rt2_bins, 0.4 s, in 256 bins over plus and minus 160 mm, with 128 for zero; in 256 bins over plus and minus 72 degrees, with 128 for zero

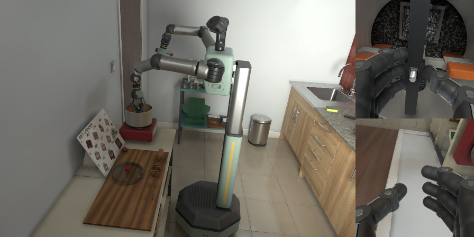R 554 -395 466, 27 9 -96, -28 96 1, 19, tips 0 -19 145, 23 17 147, 0 18 147, -23 17 146. L 606 3 228, -8 -1 -100, 99 15 -8, 19, tips 0 18 145, 23 -15 146, 0 -19 147, -23 -15 146. Base. Camera 55 1762 1016, 13 -90 -43, -99 -16 5

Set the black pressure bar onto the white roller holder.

0 128 128 128 128 128 128 216 128 128 128 128 128 128 128 128 128 128 128 128 128 128 128 128 128 128 208 128 154 140 128 112 134 128 110 135 128 112 134 128 128 128
